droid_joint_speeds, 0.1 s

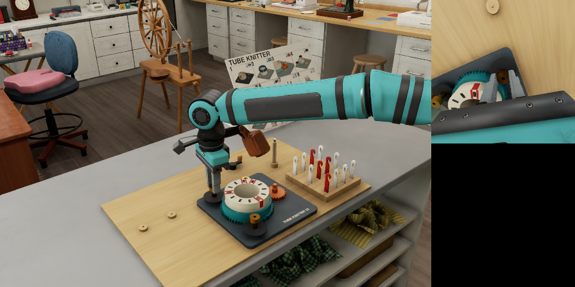R joints -27 6 96 0 78 131, 644 302 72, 0 0 -100, 97 -23 0, 24. Camera -82 839 674, 71 -54 -46, -63 -78 -5

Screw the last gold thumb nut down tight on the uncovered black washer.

[0.00, 0.00, 0.00, 0.00, 0.00, 0.00, 0.68]
